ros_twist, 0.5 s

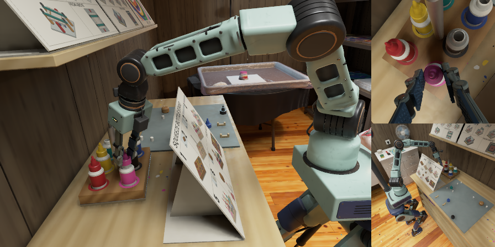R 639 36 984, 30 -23 -93, -61 -79 -1, 32. Base. Camera 432 651 1342, 4 -92 -40, -100 -1 -7

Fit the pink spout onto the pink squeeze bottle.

twist: {linear: {x: 0.001, y: -0.001, z: -0.043}, angular: {x: 0.01, y: 0.00, z: -0.01}}
gripper: {position: 0.023}
cmd_vel: {linear: {x: 0.000, y: 0.000}, angular: {z: 0.000}}
